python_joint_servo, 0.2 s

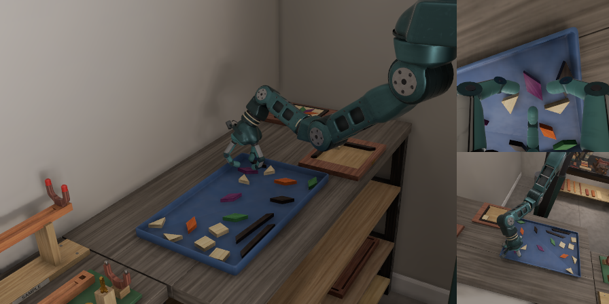R joints 20 45 60 35 -85 120, 627 -135 31, 0 0 -100, -74 -67 0, 49, tips 0 -32 137, 29 17 137, -28 16 137. Torso joints 664. Base. Camera -191 1090 791, 53 -73 -43, -82 -57 -5
arm.servo_j([0.354, 0.777, 1.051, 0.612, -1.476, 2.099])
arm.gripper.move(0.049)
arm.move_thumb(0.000, -0.032, 0.137)
arm.move_index(0.029, 0.017, 0.137)
arm.move_middle(-0.028, 0.016, 0.137)
torso.move(0.664)
base.move(0.000, 0.000, 0.000)

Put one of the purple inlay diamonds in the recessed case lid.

arm.servo_j([0.352, 0.784, 0.993, 0.615, -1.450, 2.059])
arm.gripper.move(0.040)
arm.move_thumb(0.000, -0.028, 0.137)
arm.move_index(0.024, 0.014, 0.136)
arm.move_middle(-0.024, 0.014, 0.136)
